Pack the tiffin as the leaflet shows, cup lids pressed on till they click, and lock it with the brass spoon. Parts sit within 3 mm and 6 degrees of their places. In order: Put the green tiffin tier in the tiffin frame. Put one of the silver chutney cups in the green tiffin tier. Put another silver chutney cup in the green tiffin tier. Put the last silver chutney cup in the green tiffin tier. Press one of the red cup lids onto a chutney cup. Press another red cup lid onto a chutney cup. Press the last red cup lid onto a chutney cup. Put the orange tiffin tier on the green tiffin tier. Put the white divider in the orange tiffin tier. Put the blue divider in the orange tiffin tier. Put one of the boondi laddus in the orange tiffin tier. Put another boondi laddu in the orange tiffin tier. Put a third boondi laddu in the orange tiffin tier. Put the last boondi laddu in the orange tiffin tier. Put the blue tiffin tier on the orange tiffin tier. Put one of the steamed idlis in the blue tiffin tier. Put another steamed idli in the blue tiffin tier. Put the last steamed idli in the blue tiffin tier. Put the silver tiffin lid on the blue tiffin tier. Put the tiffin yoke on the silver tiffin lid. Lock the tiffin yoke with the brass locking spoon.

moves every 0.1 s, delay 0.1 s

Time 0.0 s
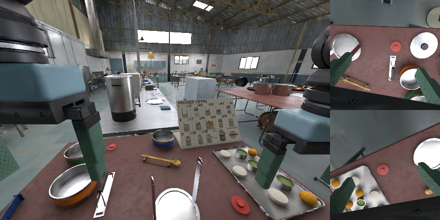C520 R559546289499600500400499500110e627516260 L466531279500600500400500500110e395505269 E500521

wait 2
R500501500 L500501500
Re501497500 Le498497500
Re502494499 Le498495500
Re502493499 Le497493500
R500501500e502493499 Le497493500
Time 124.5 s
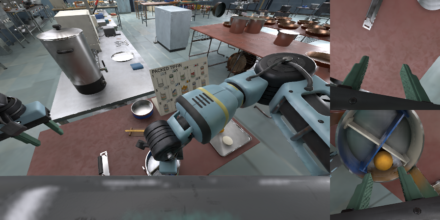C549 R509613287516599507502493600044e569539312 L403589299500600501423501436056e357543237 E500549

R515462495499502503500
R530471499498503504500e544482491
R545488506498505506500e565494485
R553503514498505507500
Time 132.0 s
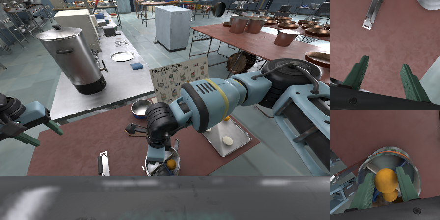C549 R490610290483598493501507600038e574542312 L403588298500600501423501436056e357543237 E500549

R498517500e496507501
R497519499e494508500
R497520499e494511500
R497519499
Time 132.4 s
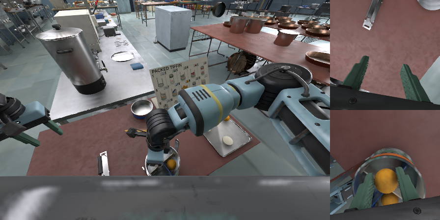C549 R489617290483598493501507600038e572545312 L403588298500600501423501436056e357543237 E500549

R497518499
R497515499
R498512499
R498509499
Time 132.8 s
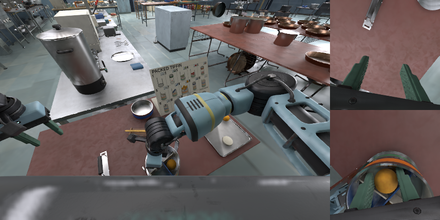C549 R488625290483598493501507600038e570550312 L403588298500600501423501436056e357543237 E500549

R499505500
hold
R501501500500500500497
hold
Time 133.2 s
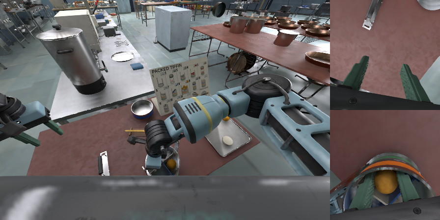C549 R487627290482598494501507600038e569552312 L403589298500600501423501436056e357543237 E500549

hold
hold
R500501500500500500505
hold
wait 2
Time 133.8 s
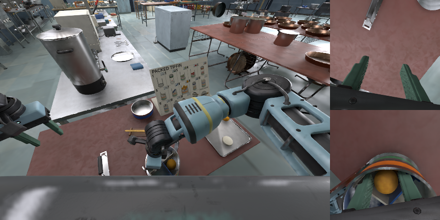C549 R487628290482598494501507600042e569552312 L403589298500600501423501436056e357543237 E500549

R501496500
R503488501
R504479502
R505471502
R505469502500501500500
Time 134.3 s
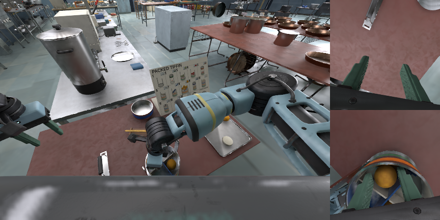C549 R489623290482598494501507600042e571549312 L403588298500600501423501436056e357543237 E500549

R506472504500502499500
R508480511500505499500e512484499
R513490523500509500500e518490497
R521497535501513500500
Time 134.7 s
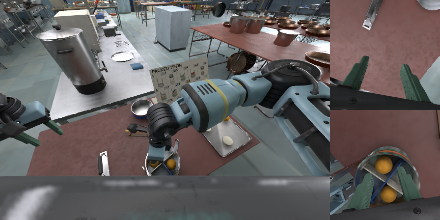C549 R491611293483598495505506600042e575541312 L403589298500600501423501436056e357543237 E500549

R530499544502516500500
R536501549502518500500
R540503549502518499500
R543505547502517499500
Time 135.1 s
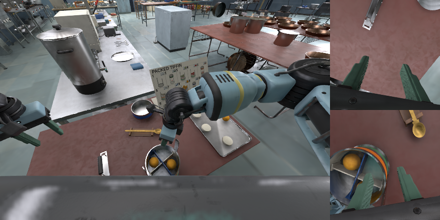C549 R504610311482598501528504596042e589541309 L403589298500600501423501436056e357543237 E500549

R544505546502516499500e531500488
R546506545501516499500e527499488
R547507543501516499500
R548507541502515499500
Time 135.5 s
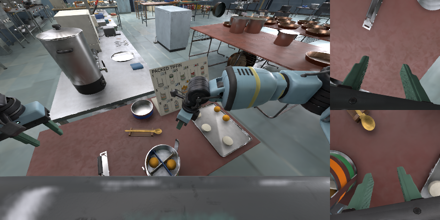C549 R523612332484598507552502586042e603541303 L403588298500600501423501436056e357543237 E500549

R548509540502515498500
R549509540502516498500
R550510539501516499500
R551511537501515499500
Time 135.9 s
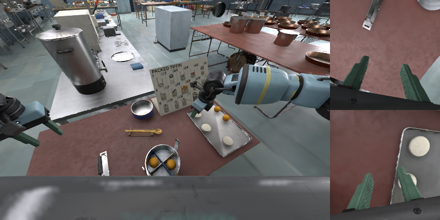C549 R545616350489599513571499571042e612543299 L403588298500600501423501436056e357543237 E500549

R552511536502515498500e505504496
R552511535502516498500e502504498
R552511534501516498500e499507500
R550513531501516498500e496509503
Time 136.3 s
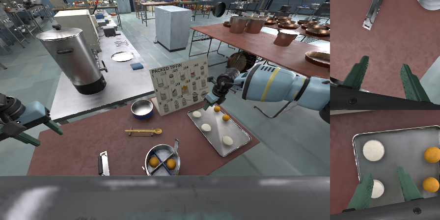C549 R565620365493599516584497555042e614546297 L403588298500600501423501436056e357543237 E500549

R545511528501516498500
R535509521501514498500
R522506513501511499500
R511503506501508499500
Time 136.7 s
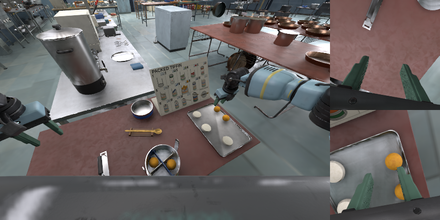C549 R587626378500598517595494531042e612550299 L403588298500600501423501436056e357543237 E500549

hold
R500500501
hold
hold
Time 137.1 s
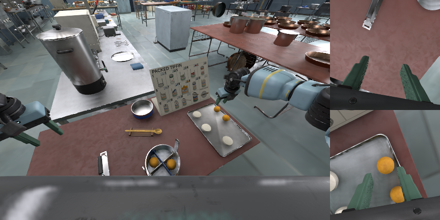C549 R590627380502598518597493524042e611551299 L403588298500600501423501436056e357543237 E500549

R500507501500500500514
R500514503
R500521504
R500524505
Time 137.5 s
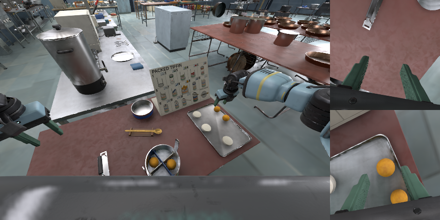C549 R590631381502598518597493524056e609553300 L403588298500600501423501436056e357543237 E500549

R500523504
R500518504
R501515503
R501513502
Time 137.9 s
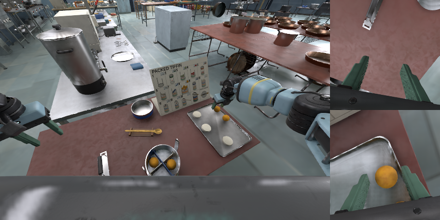C549 R590640383502598518597493524056e605559302 L403588298500600501423501436056e357543237 E500549

R500508501
hold
hold
R501500500500500500497
hold
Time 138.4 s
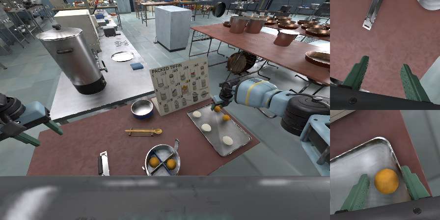C549 R591643383502598518597493524056e603561302 L403588298500600501423501436056e357543237 E500549

R500500500
R499500500500500500497
hold
R500500500500500500497
